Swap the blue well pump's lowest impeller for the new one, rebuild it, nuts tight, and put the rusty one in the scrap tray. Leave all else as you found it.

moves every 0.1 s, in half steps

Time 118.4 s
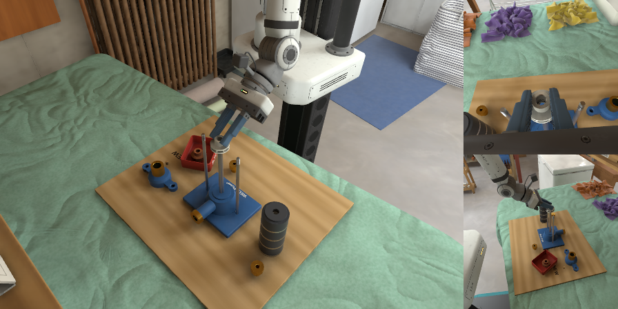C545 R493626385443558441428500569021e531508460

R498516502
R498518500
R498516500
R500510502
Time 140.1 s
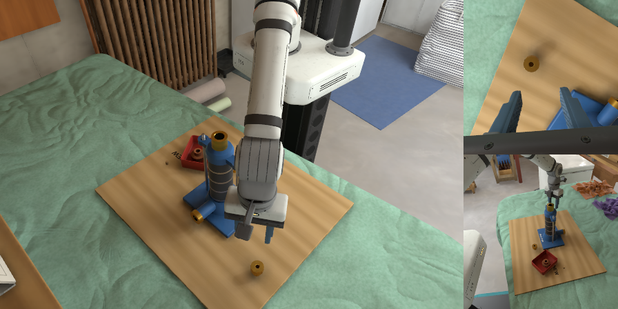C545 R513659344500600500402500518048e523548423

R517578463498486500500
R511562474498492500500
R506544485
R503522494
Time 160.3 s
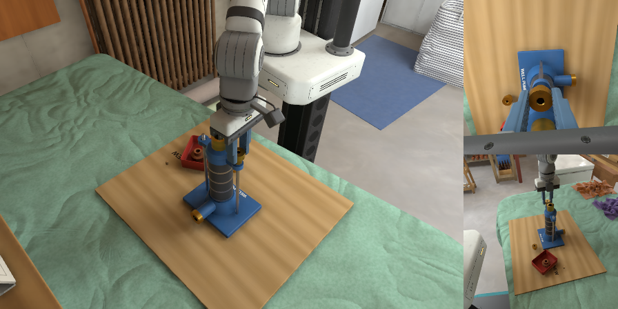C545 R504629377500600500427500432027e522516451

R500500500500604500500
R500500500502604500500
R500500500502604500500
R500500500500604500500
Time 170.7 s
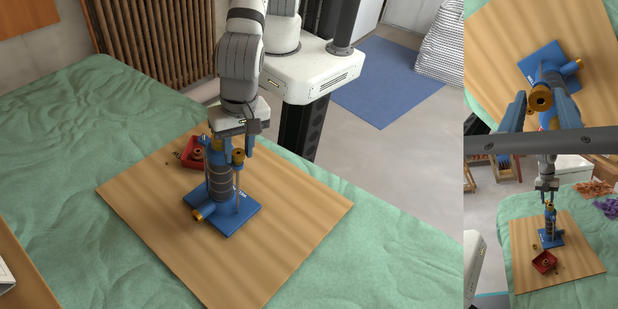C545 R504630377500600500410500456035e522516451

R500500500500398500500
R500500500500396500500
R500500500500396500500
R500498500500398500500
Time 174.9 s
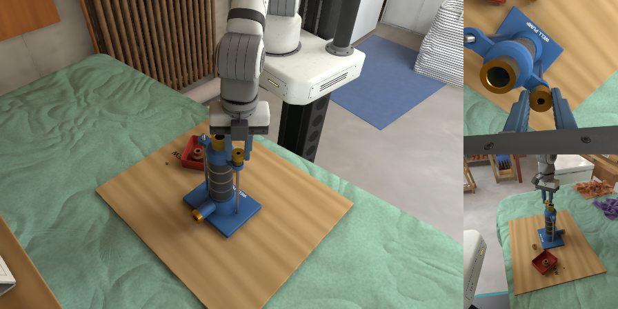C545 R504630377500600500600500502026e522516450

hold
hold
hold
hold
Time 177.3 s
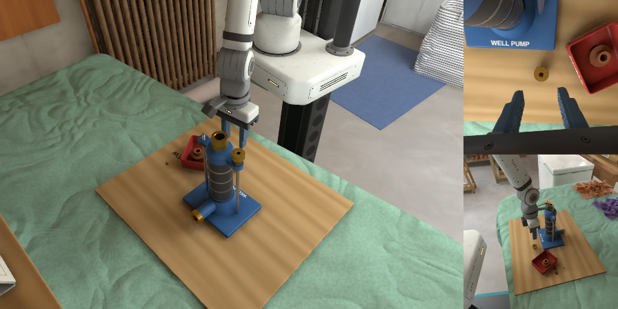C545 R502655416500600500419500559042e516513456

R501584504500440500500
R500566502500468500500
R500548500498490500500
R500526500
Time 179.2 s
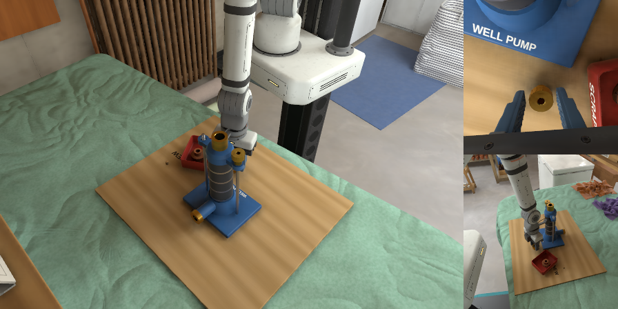C545 R502680416500600500406500534034e510531438

R500500500500500500461
hold
hold
R500490502
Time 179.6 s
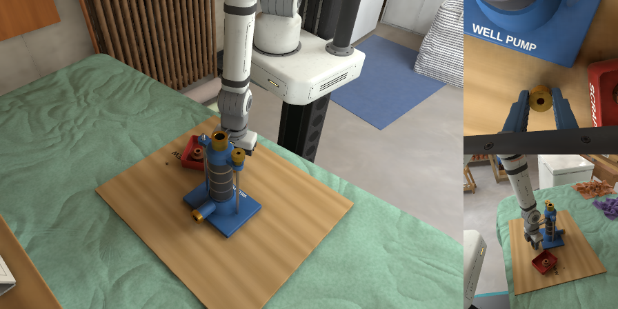C545 R502680416500600500406500534027e510531438

R500472502500498500500
R500448502500480500500
R498428502500452500500
R499418504500426500500
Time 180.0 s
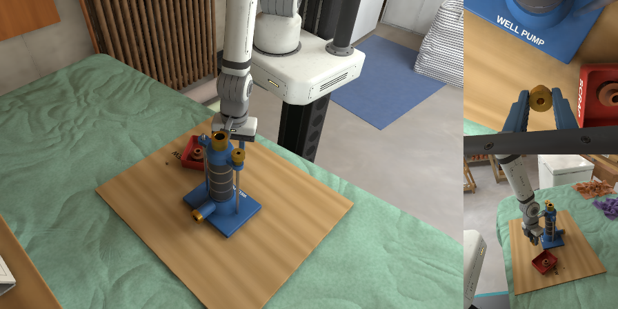C545 R502668417500600500401500510027e512523445

R497414508500410500500
R495412511500404500500
R496410513500404500500
R493410511500402500500
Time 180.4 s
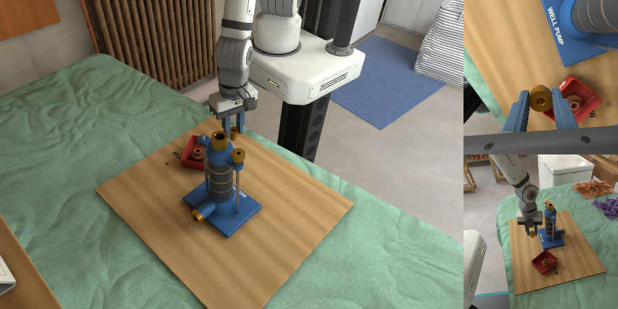C545 R501648419500600500418500442027e517510461

R491412507500402500500
R486414498500402500500
R480416485500402500500
R471426466500402500500
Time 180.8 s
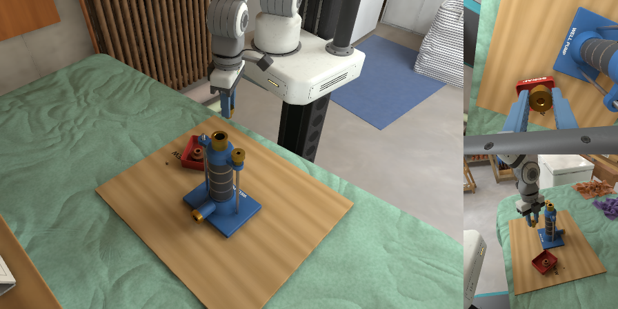C545 R497629417500600500479500402027e521502475

R463442449500402500500
R457460435500402500500
R456472429500406500500
R461484433500426500500
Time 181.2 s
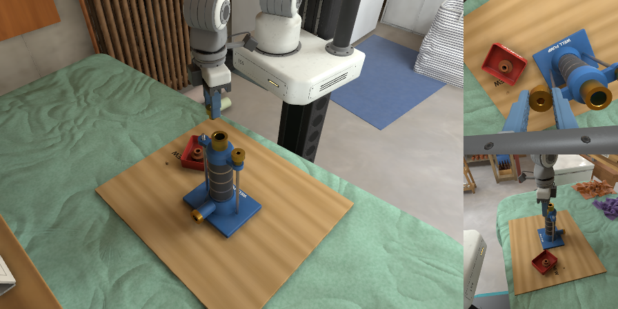C545 R488621403501600500547500412027e519504472

R466492442500458500500
R474504459498484500500
R487516480498496500500
R497518494
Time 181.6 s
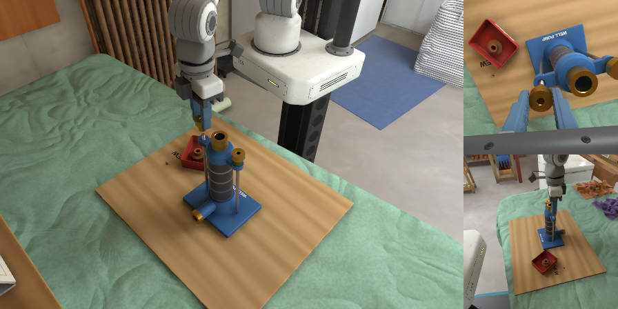C545 R484623396501600500558500419027e515508465

hold
hold
hold
R500506500
R502514500
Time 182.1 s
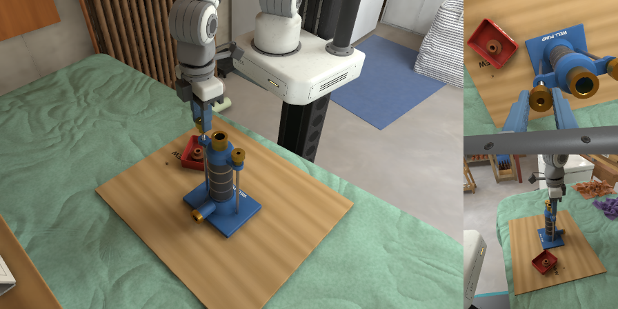C545 R484624396500600500558500418027e515508464

R502516500
R500512500
R500506500
R500502500
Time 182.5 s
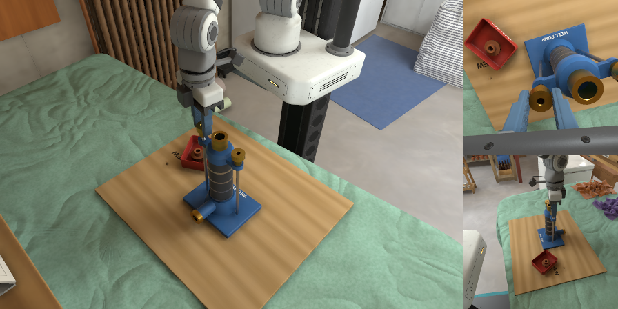C545 R484627396501600500558500418027e514509462

hold
hold
R500504502500506500500
R500508502500518500500
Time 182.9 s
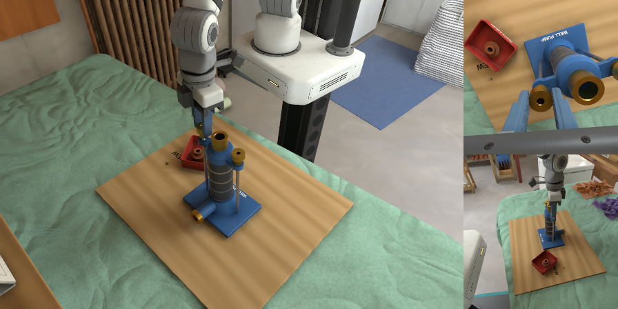C545 R484628396500600500555500416027e514510462

R500506500500550500500
R500502500500584500500
R500502500500600502500
R500502502502602500500
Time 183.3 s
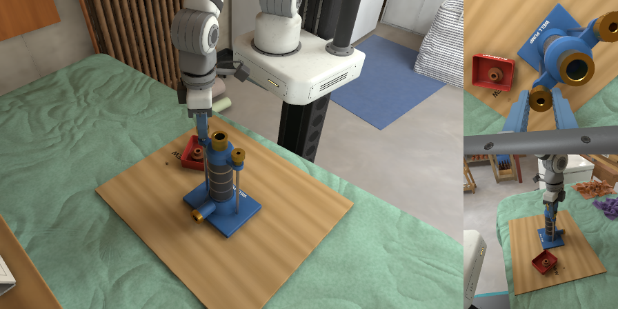C545 R484628396500600500506500400027e514510462

R500502502502604500500
R500502502502604500500
R500502502502602500500
R500502502502602500500
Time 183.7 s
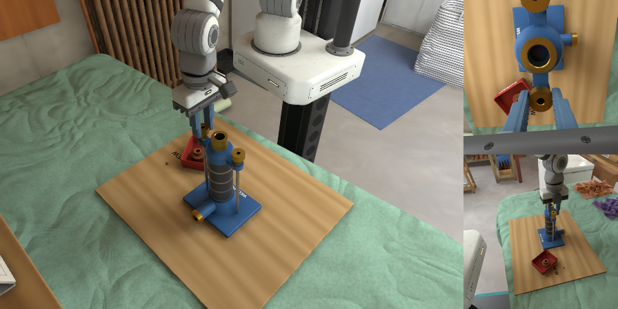C545 R484628396500600500427500431027e514510462

R500502502502604500500
R500502502502604500500
R500502502502604500500
R500502502500604500500
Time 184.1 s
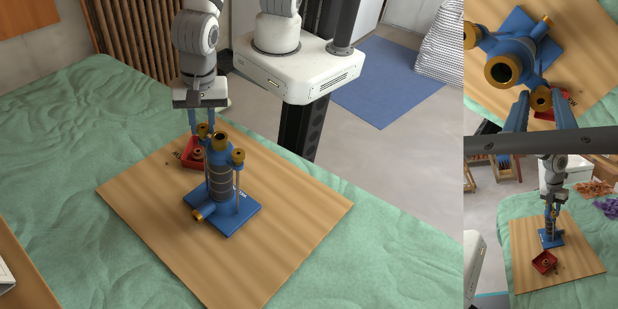C545 R484628396500600500400500503027e514510462

R500502502500604500500
R502502502500602498500
R502502502500602498500
R502502502502604500500
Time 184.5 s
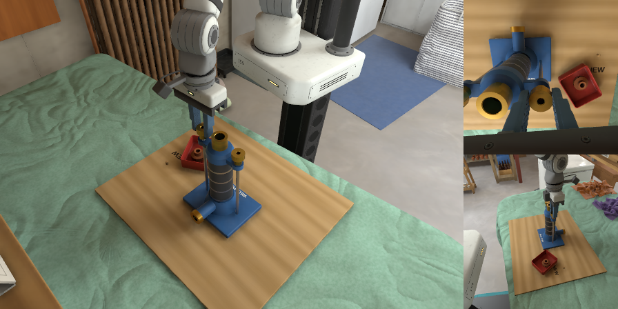C545 R484629396500600500430500572027e514510462

R502502502502604500500
R502502502500604498500
R502502502500604498500
R502502502500602500500
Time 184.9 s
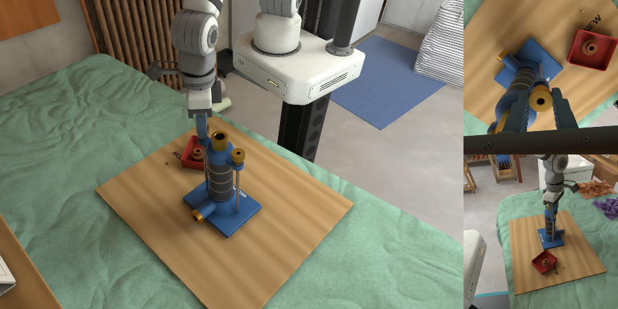C545 R484629396500600500501500600027e514510462

R502502502500602500500
R502502502500604500500
R502502502500604500500
R502502502500604500500
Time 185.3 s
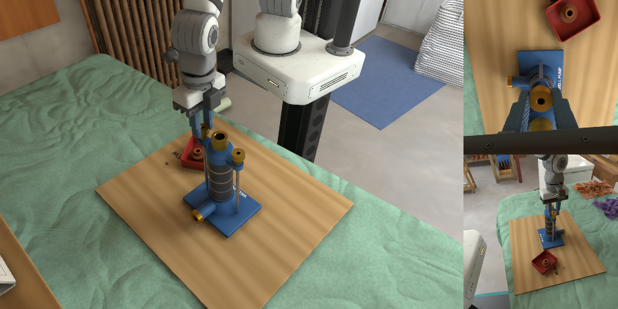C545 R484629396500600500571500570027e514510462

R502502500500604500500
R502502500500602500500
R502502500500602500500
R502502500500596500500
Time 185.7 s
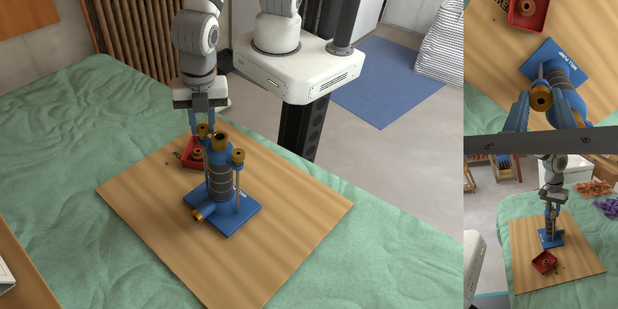C545 R484629396500600500600500501027e514510462

R502502500500560500500
R502502500500522500500
hold
hold
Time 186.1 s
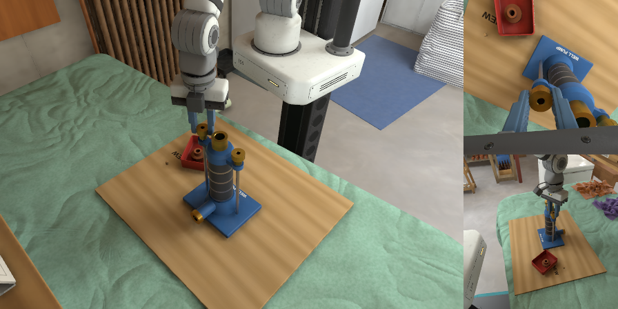C545 R484629396500600500599500483027e514510462

R502502500500494500510
R502502500500482500508
R502502500500448500500
R500502500500414498500
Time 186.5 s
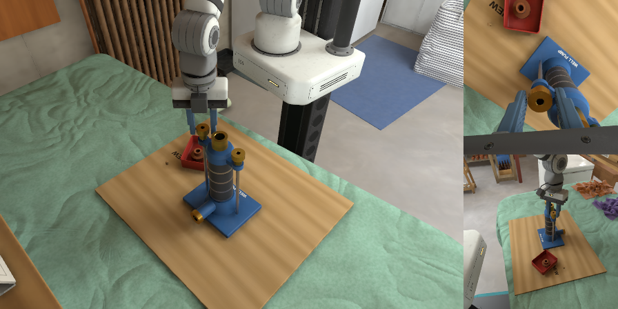C545 R484629396500600500600500510035e514510462

R500500500500398498500
R500500500500396500500
R500500500500396500500
R500498500500396500500
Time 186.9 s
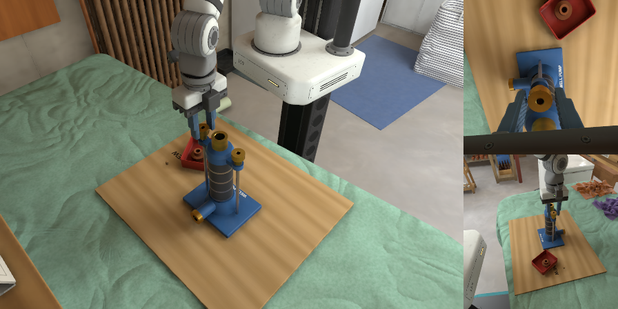C545 R484629396500600500564500577035e514510461

R500498500500398500500
R500500500500398500500
R500500500500396500500
R500500500500396500500
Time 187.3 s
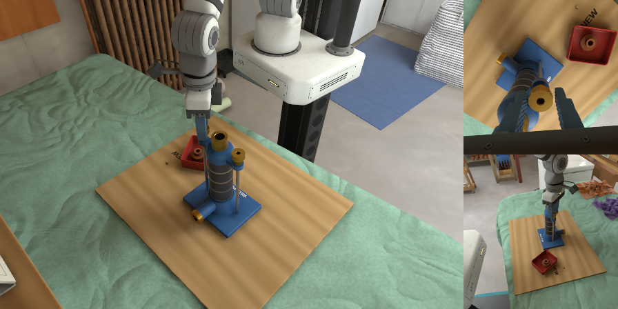C545 R484629396500600500491500600035e514510461

R500500502500396498500
R500500502500398498500
R500500500498398500500
R500498500498396500500
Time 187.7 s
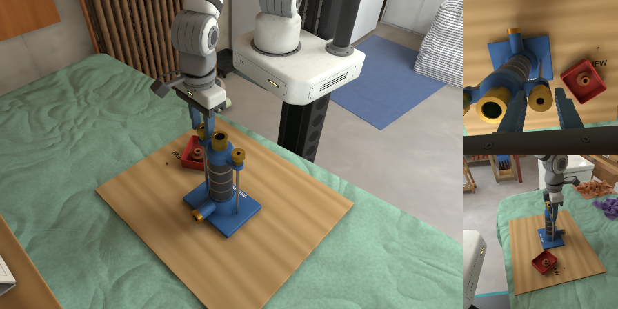C545 R484629396500600500431500572035e514510462

R500498500500396500500
R500500500500398500500
R500500500500398500500
R500500500500396500500
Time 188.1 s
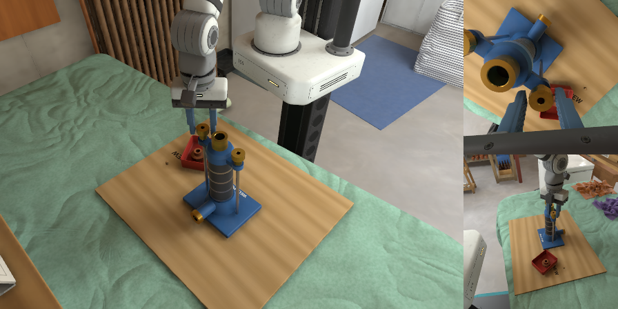C545 R484629396500600500400500493035e514510462

R500500500500396500500
R500500500500396500500
R500500500500396500500
R500500500500398500500
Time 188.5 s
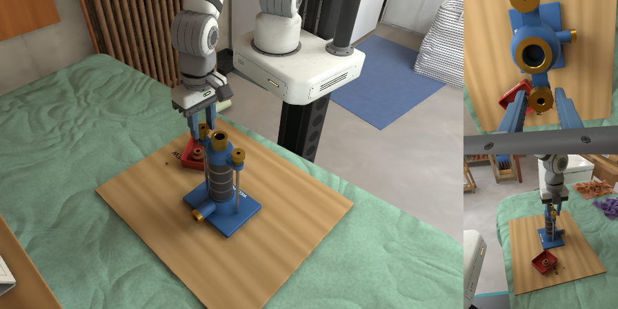C545 R484629396500600500427500431035e514510461

R500500500498398500500
R500498500498396500500
R500498502500396500500
R500500500500398500500
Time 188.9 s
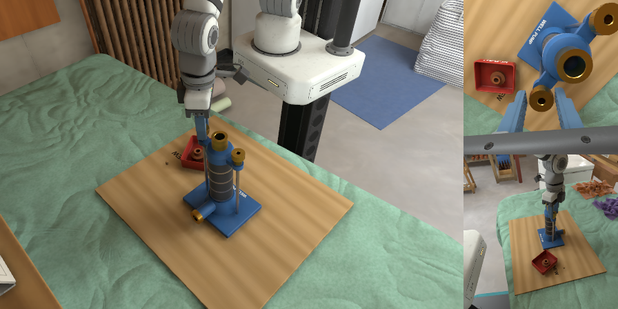C545 R484629396500600500506500400035e514510462

R500500500500398500500
R500500500500404500500
R502500500500440500500
R500500500500478500500
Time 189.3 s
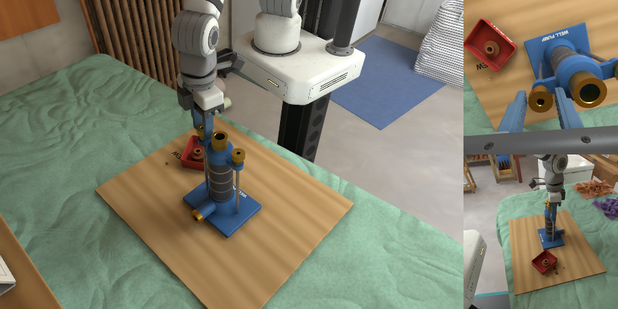C545 R484629396500600500558500418035e514510461

hold
hold
R500500500500508500465
R502500500500518500500
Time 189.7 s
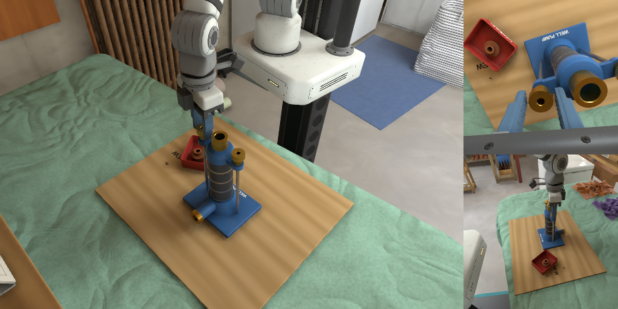C545 R484629396500600500555500416034e514510461

R502500500500550500500
R500498502500584500500
R500498500500602500500
R500498502500604500500
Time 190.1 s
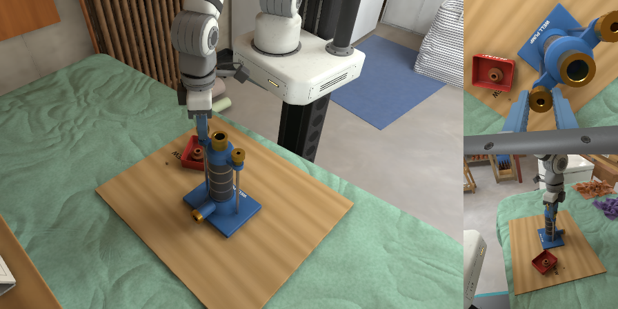C545 R484629396500600500496500400028e514510461

R500498502500604500500
R500498502500604500500
R500498502500602500500
R500498502502602500500
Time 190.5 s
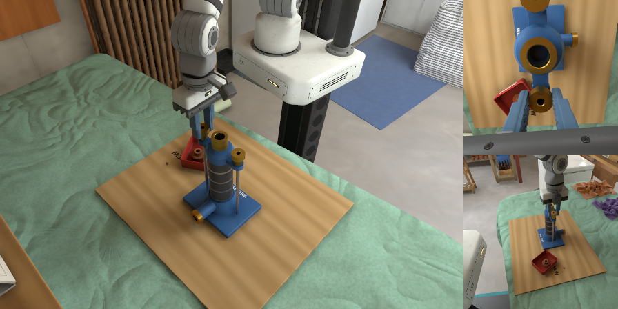C545 R484629396500600500427500431028e514510462

R500500502502604500500
R500500502500604500500
R500500502502604500500
R500500502502602500500
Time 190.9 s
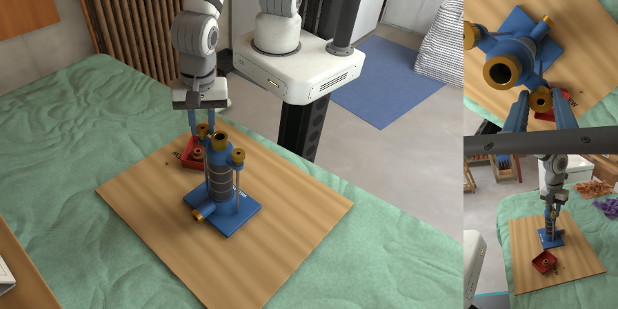C545 R484629396500600500400500503028e514510461

R500500502500602500500
R502500502500604500500
R502500502502604500500
R502500502502604500500
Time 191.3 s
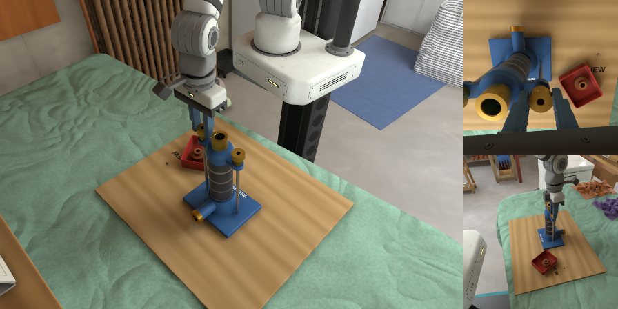C545 R484629396500600500431500572028e514510461

R502500502500604500500
R502500502500602500500
R502500502502602500500
R502500502502604500500
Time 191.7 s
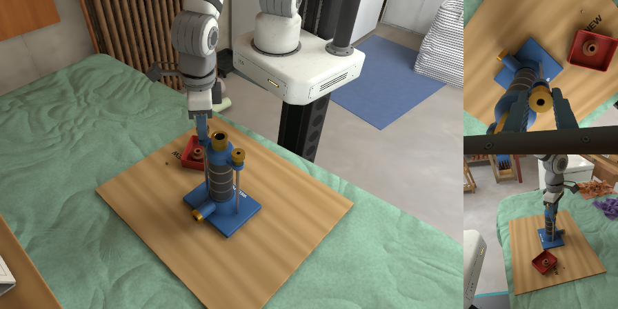C545 R484629396500600500501500600028e514510461

R502500502500604500500
R502500502500604500500
R502500502502604500500
R502500502500602500500
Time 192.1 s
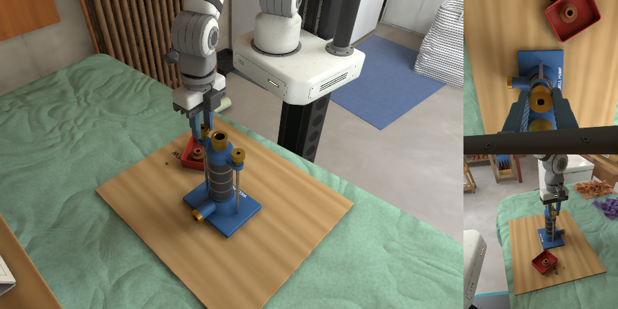C545 R484629396500600500571500570028e514510461

R502500500500602500500
R502500500500604498500
R502500500500604500500
R502500500500596500500
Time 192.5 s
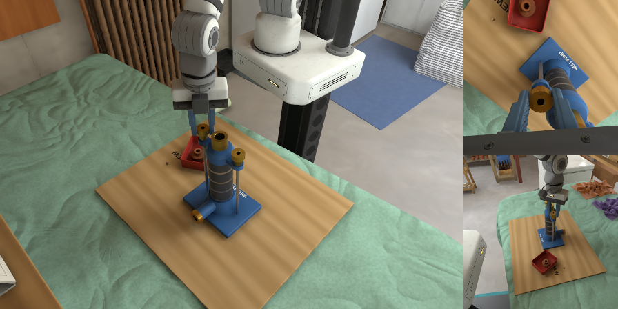C545 R484629396500600500600500501028e514510461

R502500500500560498500
R502500500500522498500
hold
hold
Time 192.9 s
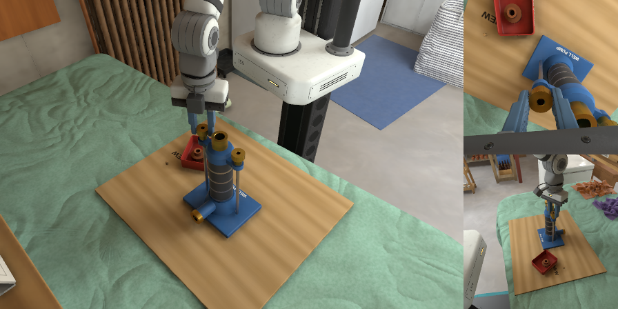C545 R484629396500600500599500483028e514510461

R502500500500494500510
R502500500500482500507
R500500500500448498500
R500500500500414498500
